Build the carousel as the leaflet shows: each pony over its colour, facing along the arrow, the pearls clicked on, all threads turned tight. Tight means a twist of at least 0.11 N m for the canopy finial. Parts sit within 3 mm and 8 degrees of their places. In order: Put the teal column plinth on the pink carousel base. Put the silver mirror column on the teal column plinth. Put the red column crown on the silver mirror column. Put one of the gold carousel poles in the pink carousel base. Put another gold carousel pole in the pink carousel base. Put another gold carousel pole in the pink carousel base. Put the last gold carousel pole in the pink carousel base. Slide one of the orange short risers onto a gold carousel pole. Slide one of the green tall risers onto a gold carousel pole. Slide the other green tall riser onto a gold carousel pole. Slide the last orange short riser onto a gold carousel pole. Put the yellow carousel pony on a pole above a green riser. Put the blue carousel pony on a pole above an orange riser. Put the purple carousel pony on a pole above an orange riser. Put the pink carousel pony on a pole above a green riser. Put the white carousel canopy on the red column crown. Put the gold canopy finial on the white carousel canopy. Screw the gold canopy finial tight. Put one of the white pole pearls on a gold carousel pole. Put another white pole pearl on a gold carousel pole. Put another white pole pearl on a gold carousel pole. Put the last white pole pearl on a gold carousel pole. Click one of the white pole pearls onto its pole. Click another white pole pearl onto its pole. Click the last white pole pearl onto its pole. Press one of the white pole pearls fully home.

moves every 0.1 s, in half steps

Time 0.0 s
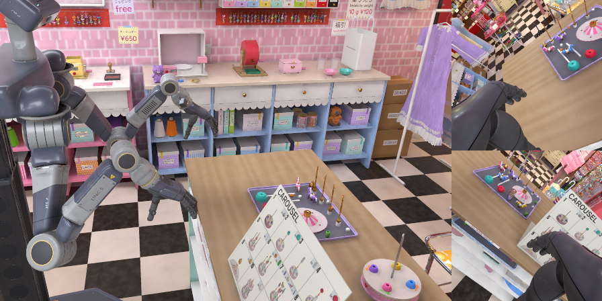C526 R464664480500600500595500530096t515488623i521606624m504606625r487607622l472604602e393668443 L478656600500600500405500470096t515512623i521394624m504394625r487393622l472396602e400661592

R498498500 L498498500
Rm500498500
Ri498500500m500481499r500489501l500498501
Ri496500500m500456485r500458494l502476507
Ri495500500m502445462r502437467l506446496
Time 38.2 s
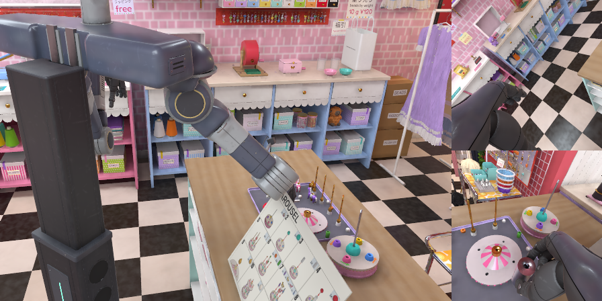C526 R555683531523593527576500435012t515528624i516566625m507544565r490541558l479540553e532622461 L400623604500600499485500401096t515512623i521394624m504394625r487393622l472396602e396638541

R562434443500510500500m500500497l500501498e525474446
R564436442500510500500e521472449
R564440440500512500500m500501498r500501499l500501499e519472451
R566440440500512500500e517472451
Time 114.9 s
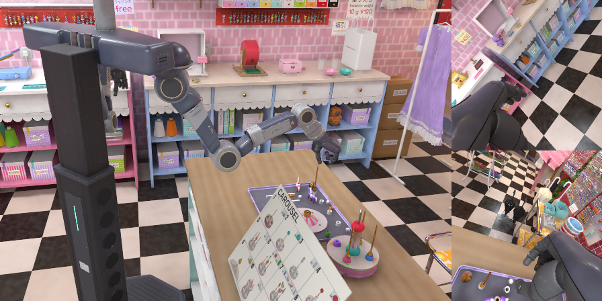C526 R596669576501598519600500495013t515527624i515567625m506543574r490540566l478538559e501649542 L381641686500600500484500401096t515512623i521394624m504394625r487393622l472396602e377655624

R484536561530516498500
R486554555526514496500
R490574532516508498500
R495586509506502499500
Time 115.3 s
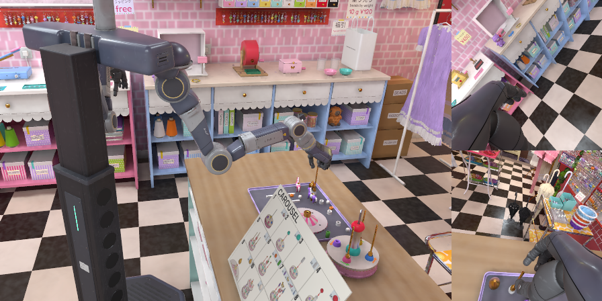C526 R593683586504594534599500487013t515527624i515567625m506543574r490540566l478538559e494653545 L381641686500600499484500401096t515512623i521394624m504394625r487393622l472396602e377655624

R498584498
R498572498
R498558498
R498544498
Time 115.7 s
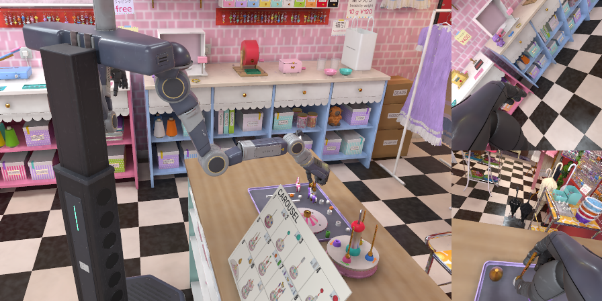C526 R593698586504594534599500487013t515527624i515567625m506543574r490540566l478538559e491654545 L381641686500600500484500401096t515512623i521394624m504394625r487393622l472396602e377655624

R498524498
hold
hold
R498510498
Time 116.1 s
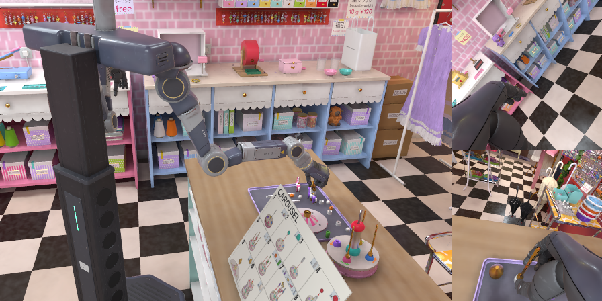C526 R593700586505594534599500487013t515527624i515567625m506543574r490540566l478538559e491654545 L381641686500600500484500401096t515512623i521394624m504394625r487393622l472396602e377655624

R498520498
R498522500
R500518500
R500512498
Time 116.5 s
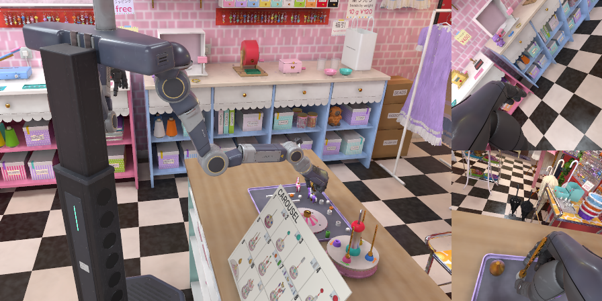C526 R593705586504594534599500487013t515527624i515567625m506543574r490540566l478538559e491654545 L381641686500600500484500401096t515512623i521394624m504394625r487393622l472396602e377655624

R498508498
hold
hold
hold
Rt500505500i500496500
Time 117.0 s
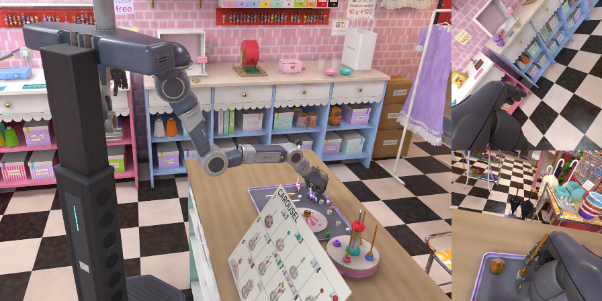C526 R593706586504594534599500487013t515527624i515567625m506543574r490540566l478538559e491654545 L381641686500600500484500401096t515512623i521394624m504394625r487393622l472396602e377655624

hold
Rt500505500i500496500
Rt500505500i500495500
Rt500504500
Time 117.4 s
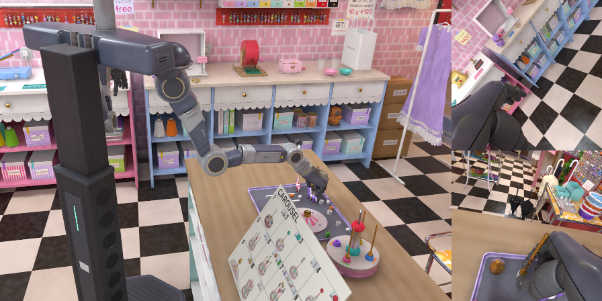C526 R593706586504594534599500487004t515533625i515561625m506543574r490540566l478538559e491654545 L381641686500600500484500401096t515512623i521394624m504394625r487393622l472396602e377655624

Rt500505500i501495500
Rt500499500i501495500
Rt500502500i500499500
Rt501506498i501496498m500500499r500501499l501501500
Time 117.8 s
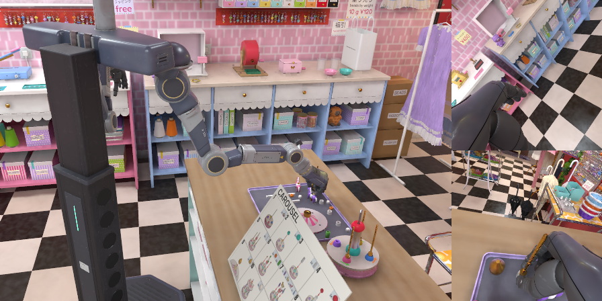C526 R593706586505594534599500487003t515534625i516559626m506543574r490540566l478539559e491654545 L381641686500600500484500401096t515512623i521394624m504394625r487393622l472396602e377655624

Rt501512496i501493497m500500497r500500497l501501498
Rt501513495i501489496
Rt501512496m500500497r500500497l501500497
R500488498t501511497m500500497r500500497
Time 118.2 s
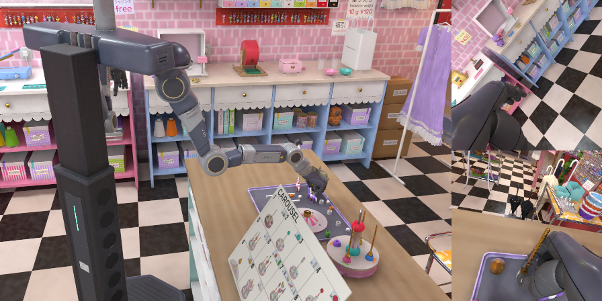C526 R593706586504594534599500487000t515536624i516559625m507543571r490540563l479539556e491654545 L381641686500600500484500401096t515512623i521394624m504394625r487393622l472396602e377655624

R500470498m500500497r500500497l500500498
R499452490500504500500m500500497r500500497l500500498
R496442474500510500500
R495442452500518500500m500500497r500501497l500501498
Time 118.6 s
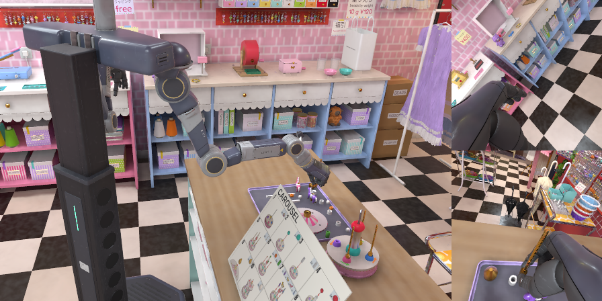C526 R593695582507594534598500482000t515536624i516558625m507544568r490540560l479539554e490655544 L381641686500600500484500401096t515512623i521394624m504394625r487393622l472396602e377655624

R496448428500526500500e488506486
R495458412500534500500m500500497r500501498l500501498e488508484
R495468406500536500500
R495476406500536500500m500501498r500501498l500501498
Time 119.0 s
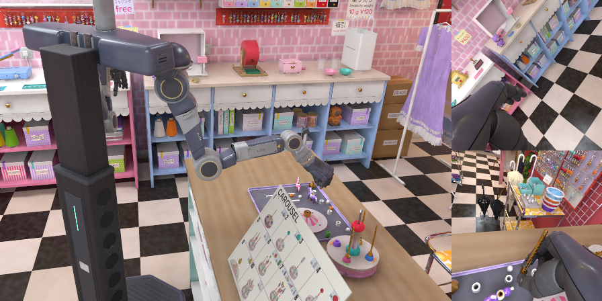C526 R593687563515594531590500457000t515536624i516558625m507544564r490541557l478541552e486657541 L381641686500600500484500401096t515512623i521394624m504394625r487393622l472396602e377656624

R494482404500538502500
R494486404500538502500
R496490404500536500500m500501499r499502499
R497494406500536500500
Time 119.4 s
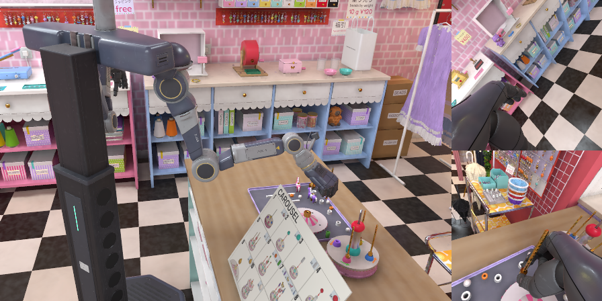C526 R593684541523594526575500433001t515536624i516558625m507545563r490543556l478541551e485657540 L381641686500600500484500401096t515512623i521394624m504394625r487393622l472396602e377656624

R495496406500538500500
R495498406500538500500
R494500404498536500500
R497504406498536500500
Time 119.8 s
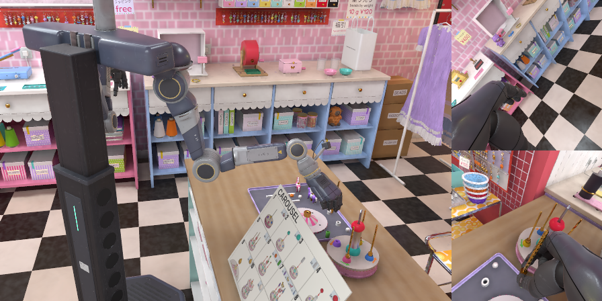C526 R592685520529594518553500415001t515536624i516559625m507546563r490543556l478542551e486657539 L381641686500600500484500401096t515512623i521394624m504394625r487393622l472396602e377656624

R495508408500536500500
R496512416500534500500
R495516426500530498500
R496520442500524498500
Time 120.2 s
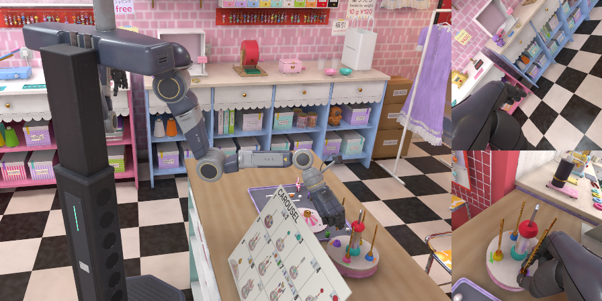C526 R592688502533594511530501405001t515536624i516559625m507546563r490543556l478542551e490655538 L381641686500600500484500401096t515512623i521394624m504394625r487393622l472396602e377656624

R496524458498516500500
R499520476498508500500
R499508490500504500500
R498500498
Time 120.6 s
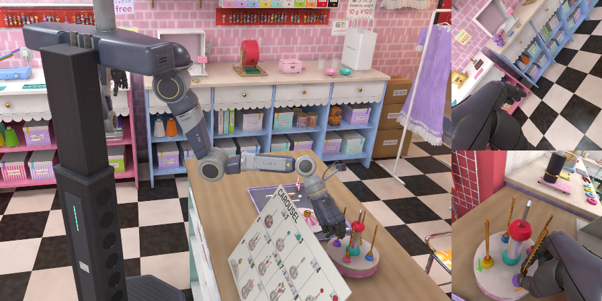C526 R592692497533594509524501403001t515536624i516559625m507546563r490543556l478542551e492654537 L381641686500600500484500401096t515512623i521394624m504394625r487393622l472396602e377655624

hold
hold
hold
R496502503495500497500
R497504505491500495500
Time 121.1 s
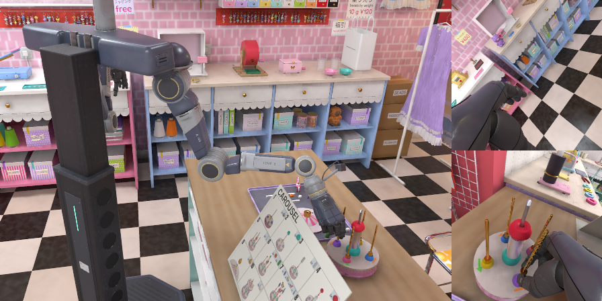C526 R592692497534594507524499403001t515536624i516559625m507546563r490543556l478542551e491655537 L381641686500600500484500401096t515512623i521394624m504394625r487393622l472396602e377655624

R497504505
R496504501
R498504498
R498506498
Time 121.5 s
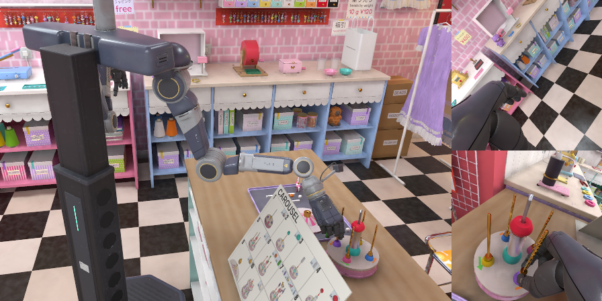C526 R592693498535594505524496403001t515536624i516558625m507546563r490543556l478542551e490655537 L381641686500600500484500401096t515512623i521394624m504394625r487393622l472396602e377655624

R498506498
R498508498
R498510498
R498510498
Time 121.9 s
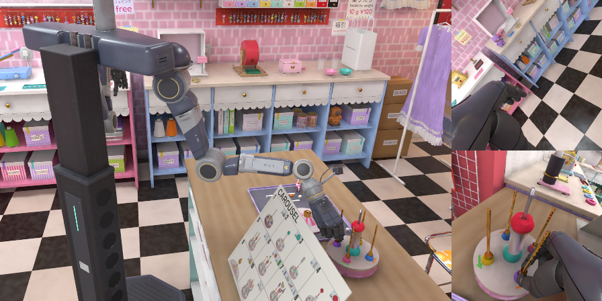C526 R592696498535593505524496403001t515536624i516559625m507546563r490543556l478542551e490655537 L381641686500600500484500401096t515512623i521394624m504394625r487393622l472396602e377656624

R498508500
R498506500
hold
hold
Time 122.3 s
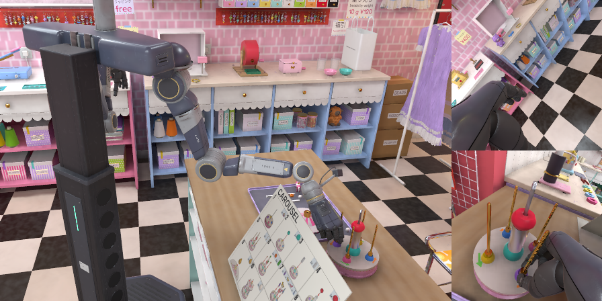C526 R592697498535593505524496403001t515536624i516559625m507546563r490543556l478542551e490655537 L381641686500600500484500401096t515512623i521394624m504394625r487393622l472396602e377655624

hold
Rt501505498i501495498
Rt500499500i500499500
Rt500498500i500501500
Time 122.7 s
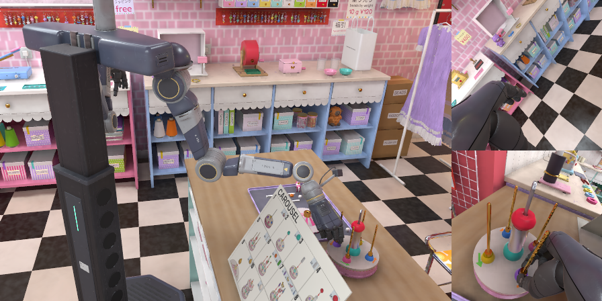C526 R592697498535593505524496403002t515535624i516559625m507546563r490543556l478542551e490655537 L381641686500600500484500401096t515512623i521394624m504394625r487393622l472396602e377656624

Rt500497500i500503500
Rt500497500i500504500
Rt500493500i499507500m500500502r500499502l500499501
Ri499504500m500498506r501496503l501498505
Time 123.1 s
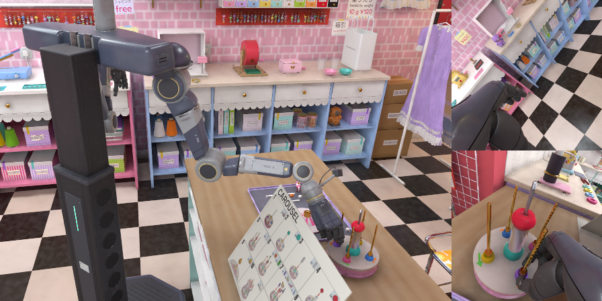C526 R592697498535593505524496403009t515531624i515564625m507546563r490543556l478541551e490655537 L381641686500600500484500401096t515512623i521394624m504394625r487393622l472396602e377656624

Rm500499504r500499505l500499504
Ri500501500m499499506r500499504l501498504
Rm499501504r500501505l501499504
R492492501l501499504e493502493
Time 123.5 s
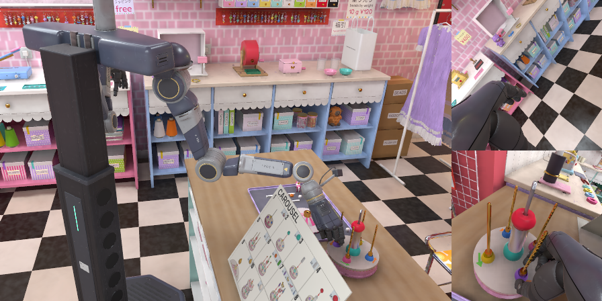C526 R592697498535593505524496403014t515527624i515567625m506544570r490541562l479539556e490655537 L381641686500600500484500401096t515512623i521394624m504394625r487393622l472396602e377656624

R480480505m500500502r500501503
R470470516m500500502r500500502
R464464531502498498500m500500502
R465464551502496498500m500500502r500499501
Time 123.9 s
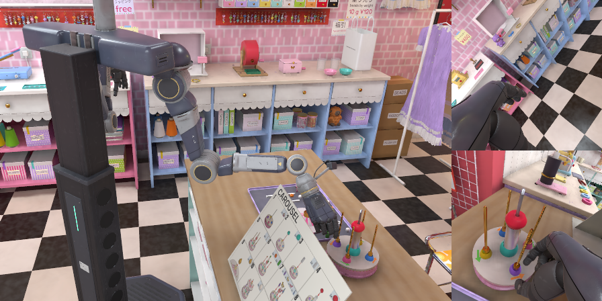C526 R587691502536593506525496403014t515527624i515568625m506544572r490541565l479539559e484657538 L381641686500600500484500401096t515512623i521394624m504394625r487393622l472396602e377655624

R468470575502494498500r500499501
R479482592503494495500
R492494598503494495500m500500501
R504504600503492495500
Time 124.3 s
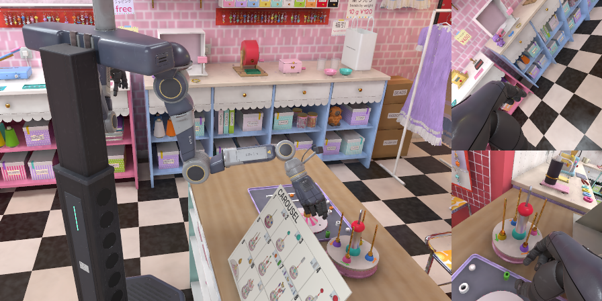C526 R582687521538592509529497404014t515527624i515568625m506544574r490540566l479539559e477659541 L381641686500600500484500401096t515512623i521394624m504394625r487393622l472396602e377655624

R514514601503492495500
R522522598505494495500
R529526593505494495500
R537530586503492495500
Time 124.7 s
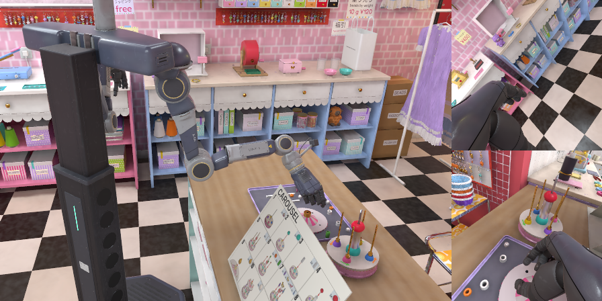C526 R587692544541590514534499406014t515527624i515567625m506544574r490540566l479539559e480658544 L381641686500600500484500401096t515512623i521394624m504394625r487393622l472396602e377655624

R543534575503492495500
R547536560503494495500
R548534542504496497500
R546530524
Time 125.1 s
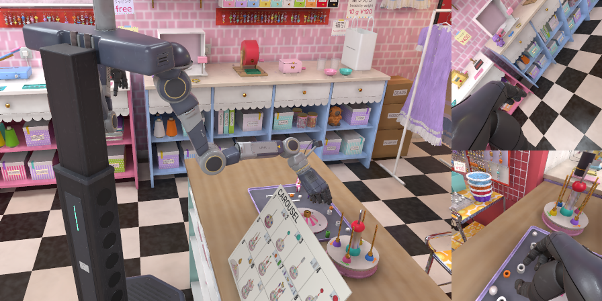C526 R597700558543589517538500407014t515527624i515567625m506544574r490540566l479539559e490654549 L381641686500600500484500401096t515512623i521394624m504394625r487393622l472396602e377655624

R540524508502498498500
R526514500
R510504497
R500500498
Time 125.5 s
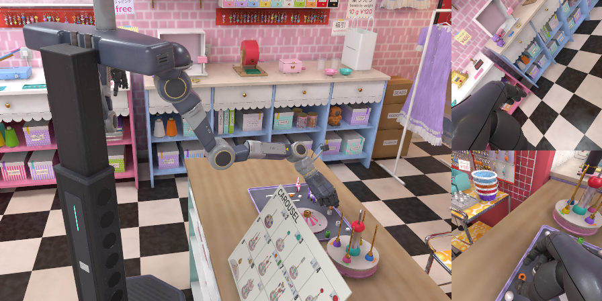C526 R604704559543588518539500408014t515527624i515567625m506544574r490540566l479539559e496651550 L381641686500600500484500401096t515512623i521394624m504394625r487393622l472396602e377655624

hold
hold
R498508498
R498516498
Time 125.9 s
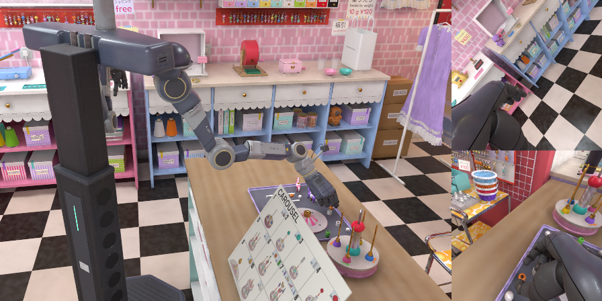C526 R604705559543588518539500408014t515527624i515567625m506544574r490540566l479539559e496651550 L381641686500600500484500401096t515512623i521394624m504394625r487393622l472396602e377655624

R498518498
R500514500
R500510500
R498506498
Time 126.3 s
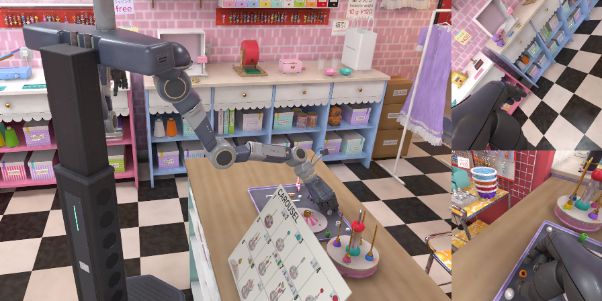C526 R604708559543588518539500408014t515527624i515567625m506544574r490540566l479539559e497650550 L381641686500600500484500401096t515512623i521394624m504394625r487393622l472396602e377655624

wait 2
Ri500499500
Rt499500500
Rt499504500i500496500
Ri500495500
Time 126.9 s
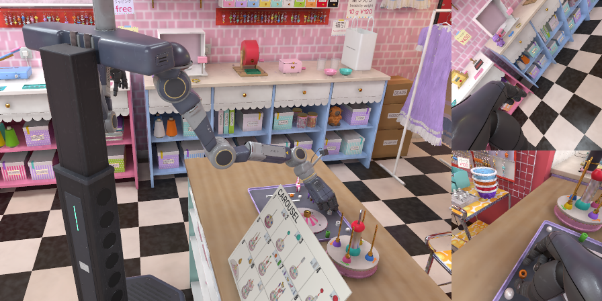C526 R604708559544588518539500408012t516528624i515565626m506544574r490540566l479539559e497650550 L381641686500600500484500401096t515512623i521394624m504394625r487393622l472396602e377655624

Rt499505500i500495500
Rt499505500i500494500
Rt499505500i500494500
Rt499505500i501494500
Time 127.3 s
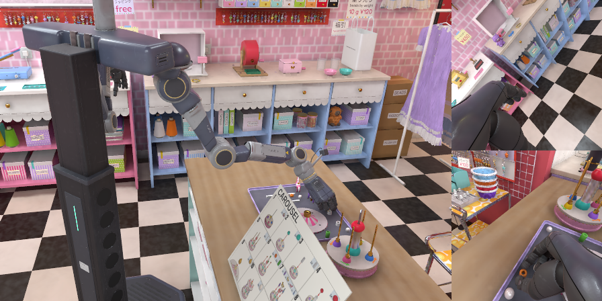C526 R604708559544588518539500408004t516532625i516559626m506544574r490540566l479539559e497650550 L381641686500600500484500401096t515512623i521394624m504394625r487393622l472396602e377655624

Rt499505500i501494500
Rt499503499i501497499
Rt499504498i500496498m500500498r500500498l500501499
Ri500497498m500500497l500501498
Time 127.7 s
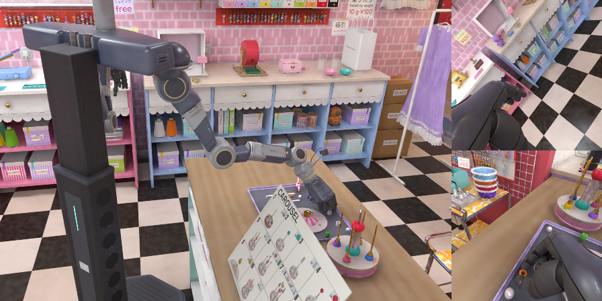C526 R604708559544588518539500408003t516533625i516557626m506544573r490540565l479539559e497650550 L381641686500600500484500401096t515512623i521394624m504394625r487393622l472396602e377655624

Rr500500498
R498502498r500501498
hold
R498498498
R497484496
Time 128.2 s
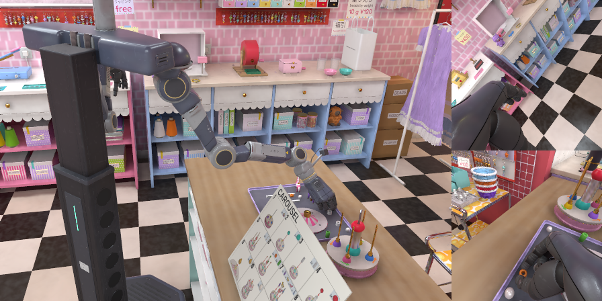C526 R604708559543588518539500408003t516533624i516557625m506544571r490541563l479540557e497650550 L381641686500600500484500401096t515512623i521394624m504394625r487393622l472396602e377655624

R497464494
R495448479500502500500e492506487
R491440463500504500500
R486436445500504500500
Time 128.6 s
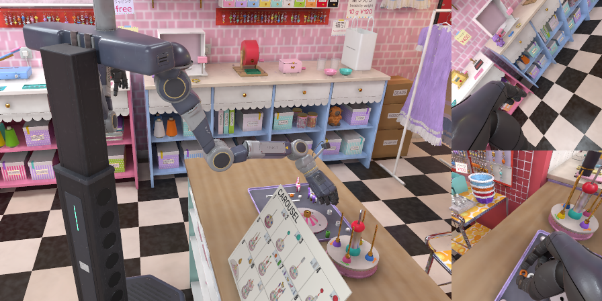C526 R603699555544588518537500407003t515533624i516557625m506544571r490541563l479540557e495652548 L381641686500600500484500401096t515512623i521394624m504394625r487393622l472396602e377655624

R486432431500504500500
R483434422500506500500t501503499m500500499l500500499
R482436418500506500500
R482440414500506500500
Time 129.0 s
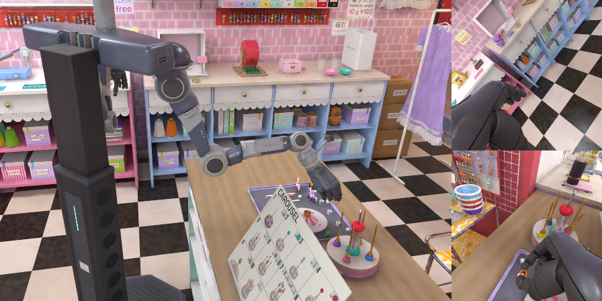C526 R600684538544588516533500406003t515533624i516557625m506544571r490541563l478540557e491654544 L381641686500600500484500401096t515512623i521394624m504394625r487393622l472396602e377655624

R482442414500506500500
R481444412500506500500
R481446412500506498500
R482452414502506498500
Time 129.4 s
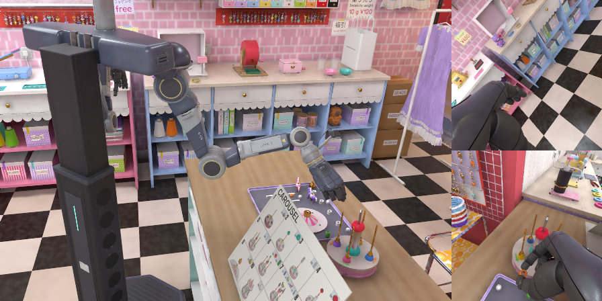C526 R596672519545588514529500404003t516533624i516557625m506544571r490541563l478540556e491655540 L381641686500600500484500401096t515512623i521394624m504394625r487393622l472396602e377655624

R482458418500506500500
R483466426500506500500e509496479
R487478435
R489496449500504500500
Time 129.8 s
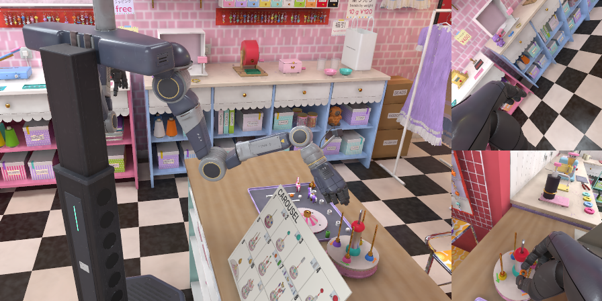C526 R593665502546588513526501403003t516533624i516557625m506544571r490541563l478540556e493654536 L381641686500600500484500401096t515512623i521394624m504394625r487393622l472396602e377655624

R491508465
R493508481
hold
hold
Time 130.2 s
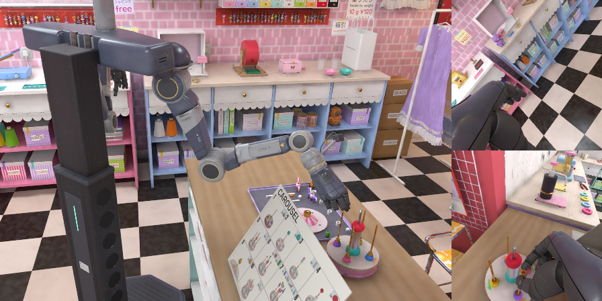C526 R592666497546588512524501403003t516533624i516557625m506544571r490541563l478540556e492654535 L381641686500600500484500401096t515512623i521394624m504394625r487393622l472396602e377655624

hold
R498502500
R500504500500500502500
R500504500
R498504500
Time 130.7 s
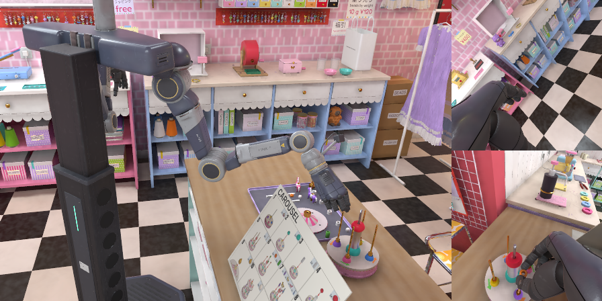C526 R592667497545588512524501403003t516533624i516557625m506544571r490541563l478540556e493654535 L381641686500600500484500401096t515512623i521394624m504394625r487393622l472396602e377655624

R496506501
R498504498
R498506498
R498508498
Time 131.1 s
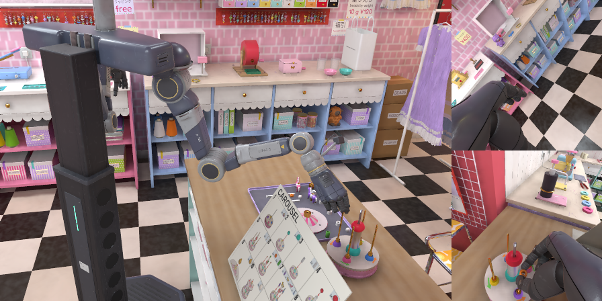C526 R592668497545588512524501403003t516533624i516557625m506544571r490541563l478540556e492654535 L381641686500600500484500401096t515512623i521394624m504394625r487393622l472396602e377655624

R498510498
R498510500
R498516500
R498524498
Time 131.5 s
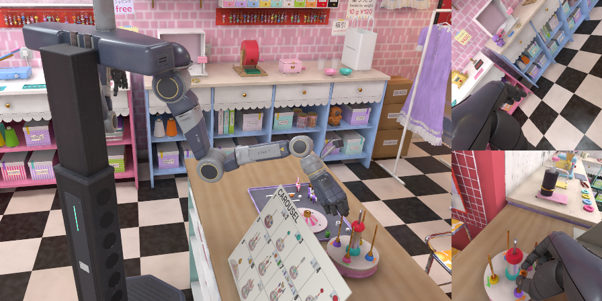C526 R592672497545588512524501403003t516533624i516557625m506544571r490541563l478540556e491654536 L381641686500600500484500401096t515512623i521394624m504394625r487393622l472396602e377655624

R498536498
R498544498
R498548500
R498552500
